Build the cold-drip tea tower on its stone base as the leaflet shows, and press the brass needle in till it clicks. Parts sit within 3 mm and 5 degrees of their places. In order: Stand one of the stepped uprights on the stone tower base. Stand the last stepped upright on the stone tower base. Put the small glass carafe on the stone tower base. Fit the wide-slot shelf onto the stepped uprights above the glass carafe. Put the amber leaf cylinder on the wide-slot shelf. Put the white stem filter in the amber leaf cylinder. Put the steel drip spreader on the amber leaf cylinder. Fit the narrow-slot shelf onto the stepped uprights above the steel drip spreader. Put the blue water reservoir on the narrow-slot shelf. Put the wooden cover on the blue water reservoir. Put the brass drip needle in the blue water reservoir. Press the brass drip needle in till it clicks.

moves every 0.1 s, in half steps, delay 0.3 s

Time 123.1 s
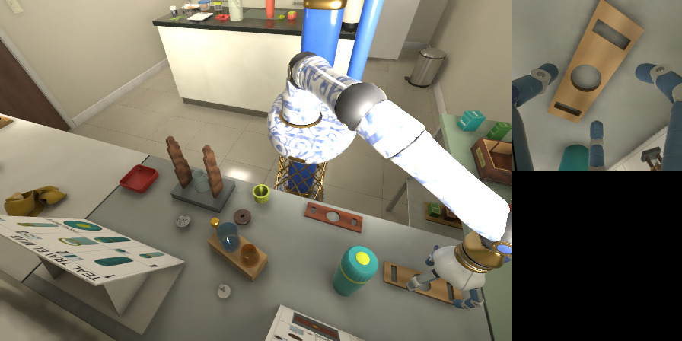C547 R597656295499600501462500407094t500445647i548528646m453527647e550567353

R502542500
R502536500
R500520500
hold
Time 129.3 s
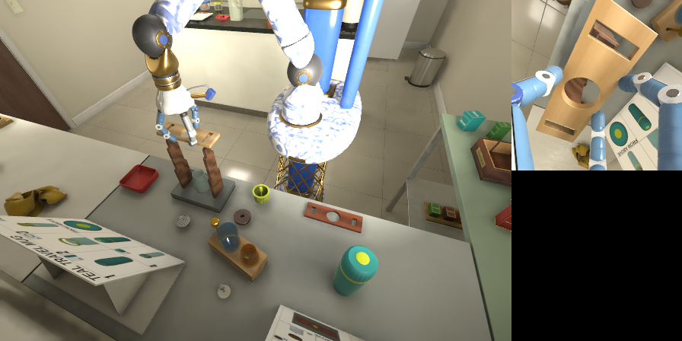C547 R445600382501600502460502408063t500451647i528519645m471519646e497508436

hold
hold
hold
R500500500
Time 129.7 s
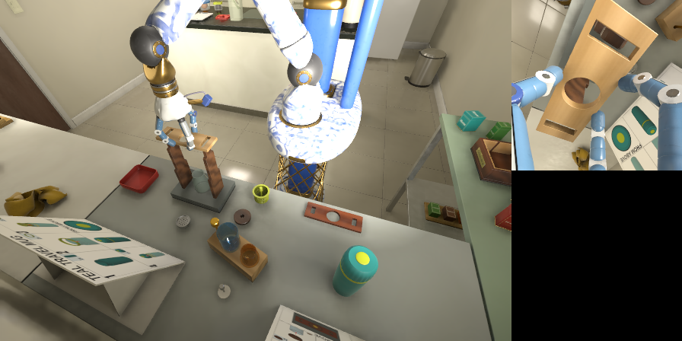C547 R443604383502600502460502408063t500451647i528519645m471519646e493510437

R500504498
R497506496
R497508496
R500510498500502502500
R500510500
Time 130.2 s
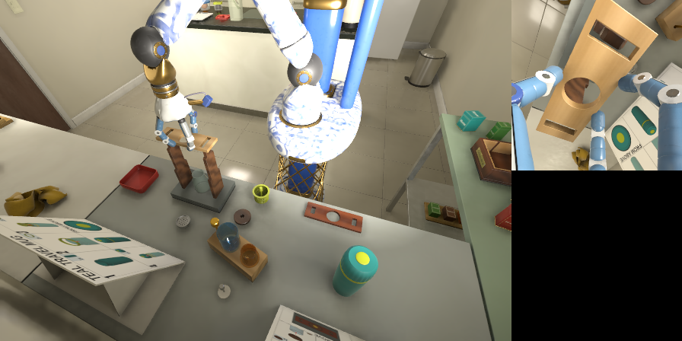C547 R443604383501600502460502408063t500451647i528519645m471519646e493510437

R500510500
R500510500
R502510500
R502510500
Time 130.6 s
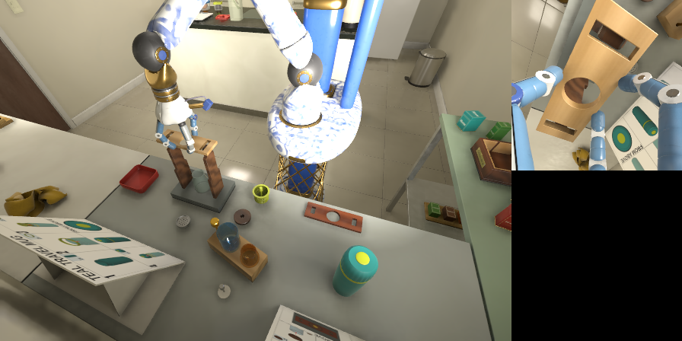C547 R443606382501600502459502409063t500451647i528519645m471519646e492511436

R500510500
R500510500
R500508500
R500508500e488506504
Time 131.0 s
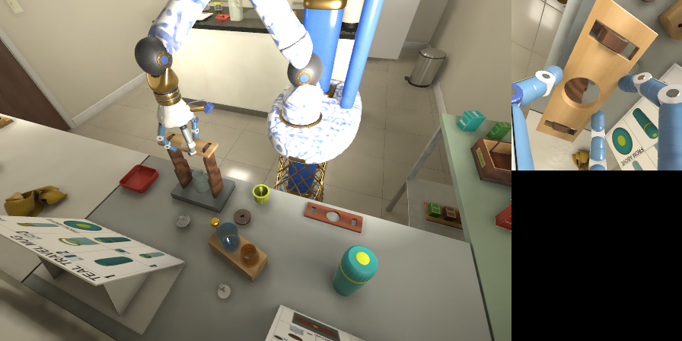C547 R443608382501600502459502409063t500451647i528519645m471519646e491511436

R500510500e488506504
hold
hold
hold
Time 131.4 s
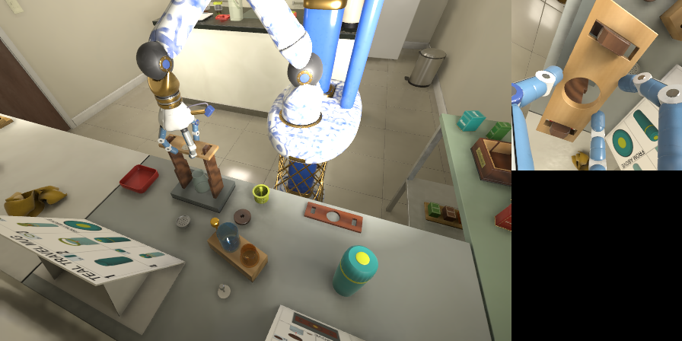C547 R443611382501600502459502409063t500451647i528519645m471519646e489512436

hold
hold
R500504500
R500508500502498500500
R500508500
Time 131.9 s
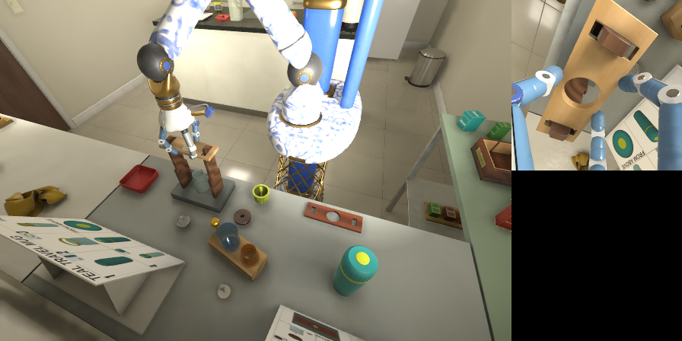C547 R443611382501600502459502409063t500451647i528519645m471519646e489512436

R500508500500500500500
R500508500
R500508500
R500506500
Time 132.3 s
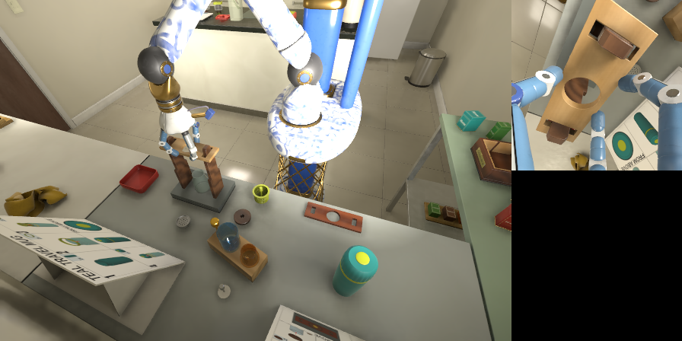C547 R443613382501600503460503408063t500451647i528519645m471519646e488513436

hold
hold
Ri490492496m510492496
R500500500
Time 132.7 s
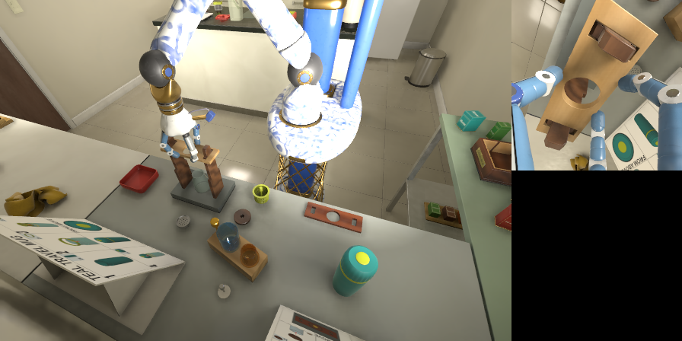C547 R443615382501600503460503408063t500451647i528519645m471519646e487513436

R500512500
R500526500i494489497m506490497
R500536500
R500540500i498488498m503489498
R500542500
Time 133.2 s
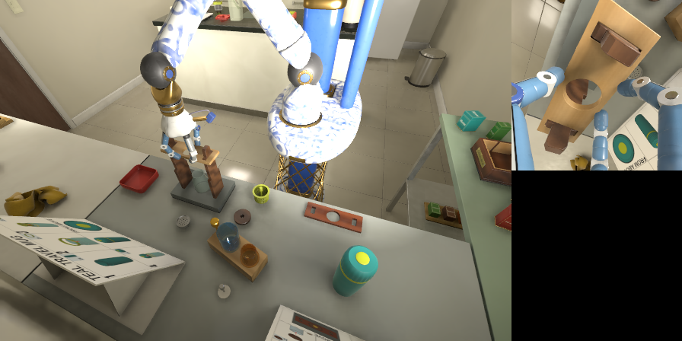C547 R443616382501600503460503408058t500452647i523521644m476521644e487514435

R502542500i498487498m502488498
R500540500
R500540500
R500536500
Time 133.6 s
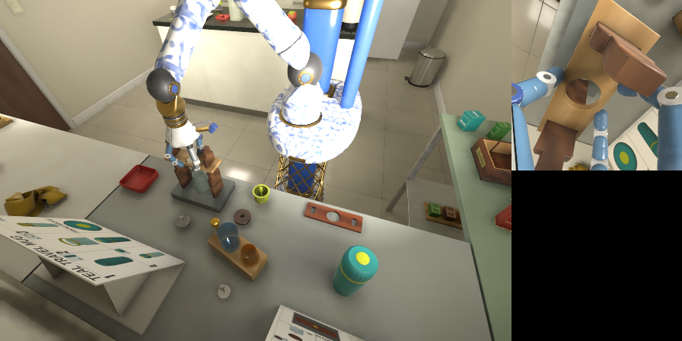C547 R443624382501600503460503408058t500452647i524521644m476521644e483517434

R500528500e484516498
R500516500i498487498m501487498
hold
hold
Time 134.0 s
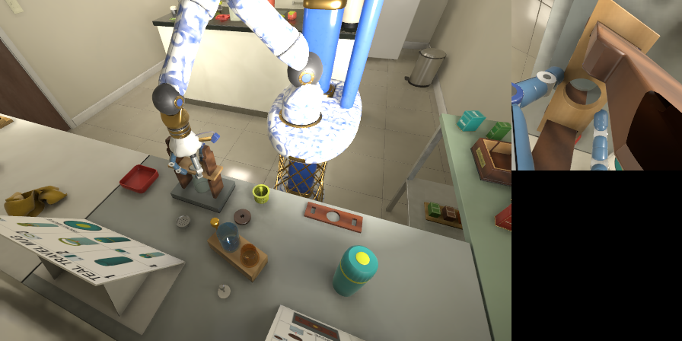C547 R443634382501600503460503408058t500452647i524520644m476520644e479520432

Rt500515498i497494499m503495499
Rt500505500i500497500m500497500
Rt500499500i501500500m499500500
Rt500499500i501500500m498500500
Rt500499500i502501500
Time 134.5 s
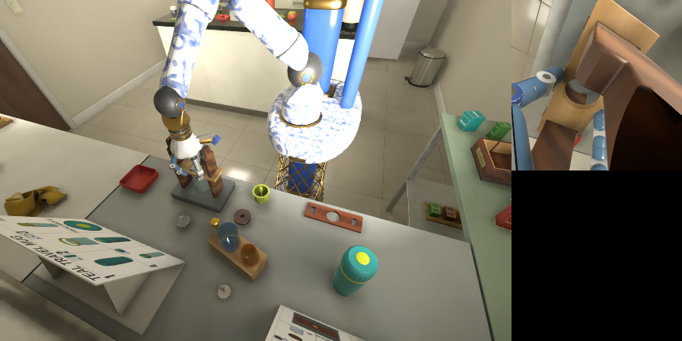C547 R443635382501600503460503408058t500452647i524520644m475520644e478521432

Rt500499500i503501500m497501500
Rt500495500i508503501m492503501
Rt500490500i517506502m481507502
Rt500492500i517505502m483505502
Rt500497500i513503501m487503501
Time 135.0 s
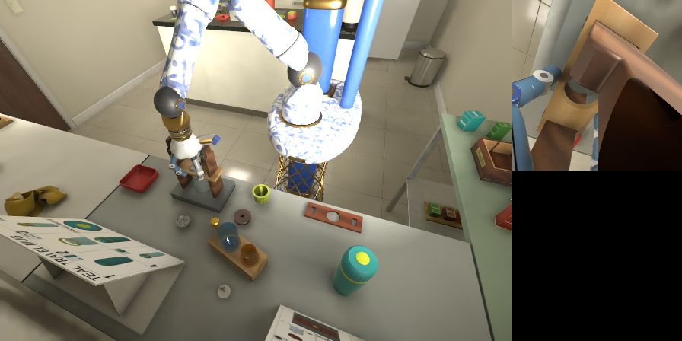C547 R443635382501600503460503408063t500449647i526522644m474522644e478521432

Rt500503500i507501500
Rt500505500
Rt500505500
R500500498
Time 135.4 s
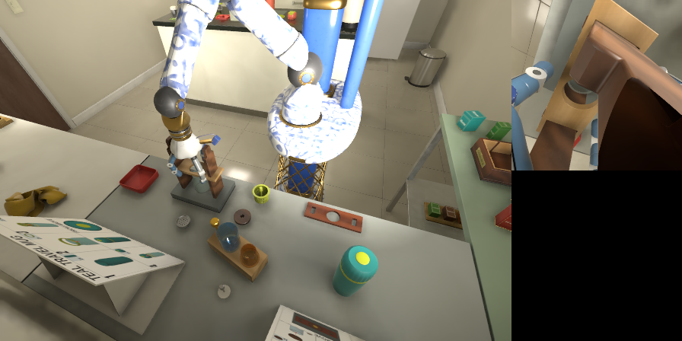C547 R443635382501600503460503408092t500440647i543527646m456527647e478521432

hold
hold
hold
hold
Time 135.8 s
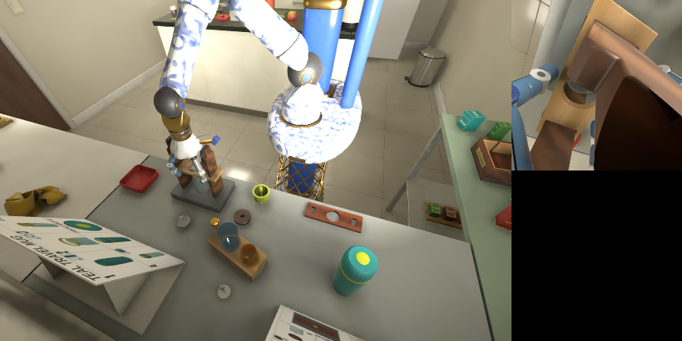C547 R443635382501600503460503408091t500446647i546527646m454527647e478521432

hold
hold
hold
R500500502
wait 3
R500478500
R500454498498500500500
R496436484490502503500
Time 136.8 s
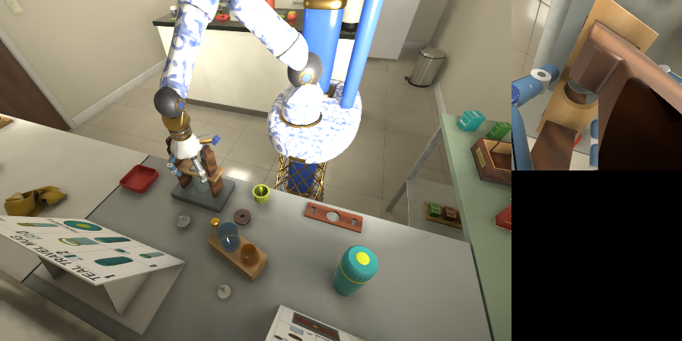C547 R443635382501600503460503408091t500446647i546527646m454527647e478521432

R487432467483506508500
R480436444475508512500
R473444423469508512500
R469452411466510515500e502498502
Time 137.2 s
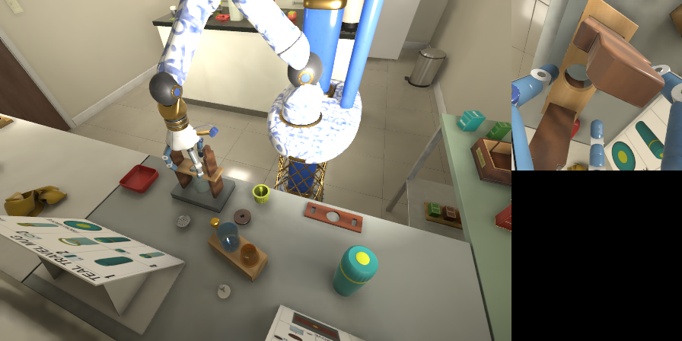C547 R442625380498600498459497409091t500446647i546527646m454527647e482518434

R471460409466510515500
R472466407466512513500
R476474404465514511500
R480480406465516511500
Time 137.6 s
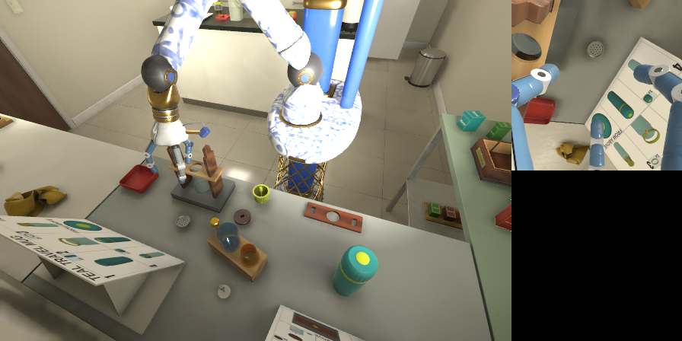C547 R436613362487596477454473415091t500446647i546527646m454527647e486515435

R487486409467518509500
R496492416469522507500
R503500421468524505500
R514506429470526502500
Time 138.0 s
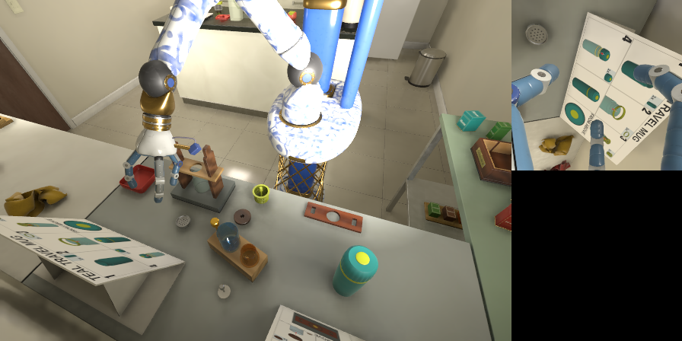C547 R430608342475587457449451430091t500446647i546527646m454527647e485516429

R521508438473528498500
R529508447477528493500
R534510453480530491500
R537510460482532488500
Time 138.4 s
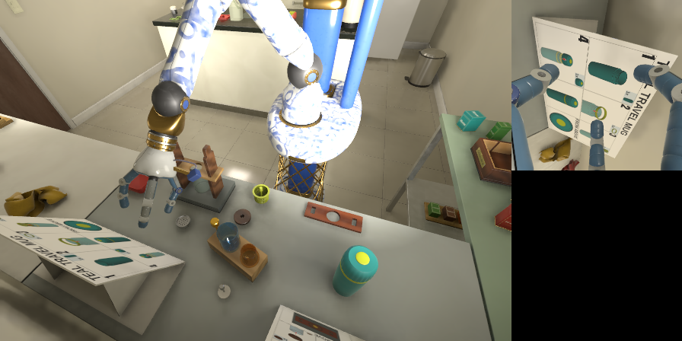C547 R431608325464576445439437453091t500446647i546527646m454527647e489515416

R542508466484532488500
R545508475488532488500
R550510481490534487500
R557512488490534485500
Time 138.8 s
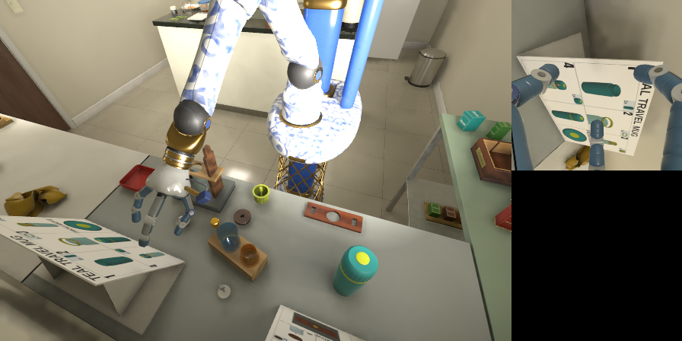C547 R438610315457570443426437478091t500446647i546527646m454527647e502514400

R560514493490534485500
R564518499492534487500
R571520502492534489500
R576522509492536489500
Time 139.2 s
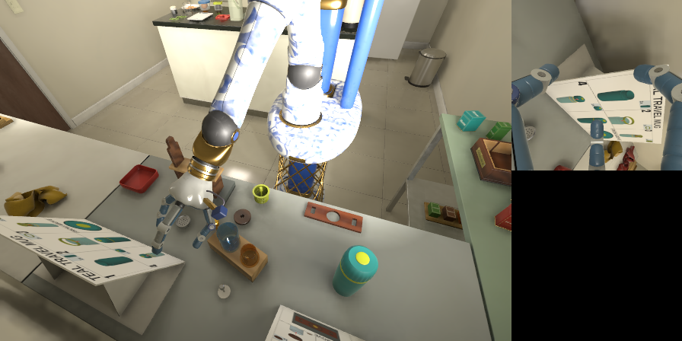C547 R447612311452570448418443500091t500446647i546527646m454527647e519514389

R579524515493536491500
R583528518493536493500
R584530520491536493500
R580534521491536495500e628566494
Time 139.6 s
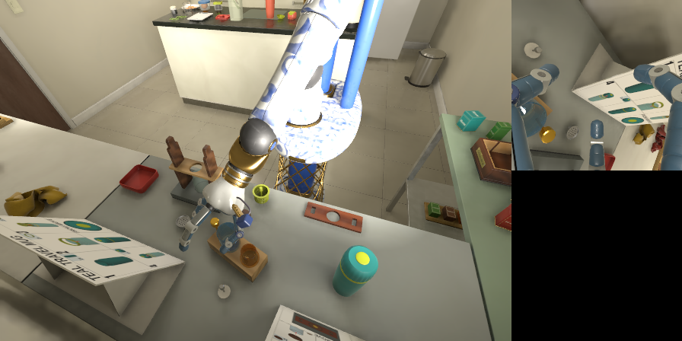C547 R464616313446572457416454529091t500446647i546527646m454527647e540517382

R574538522491536495500e621576499
R559540520492532497500e603578499
R544542514494528499500e578574497
R521540507496520499500e545562489
